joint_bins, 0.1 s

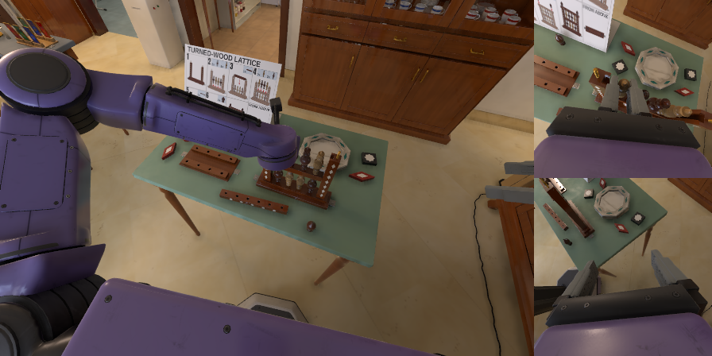R joints 126 97 61 97 98 82 -77, 495 -453 286, 45 54 -71, 76 -65 0, 94. L joints 116 26 61 115 31 81 80, 556 62 236, 73 4 -69, 5 -100 0, 19. Torso joints 752. Base. Camera 120 14 696, 55 11 -83, 20 -98 0

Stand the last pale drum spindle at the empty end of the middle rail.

128 128 128 128 128 128 128 255 127 127 127 127 127 128 128 0 128 128 128 128
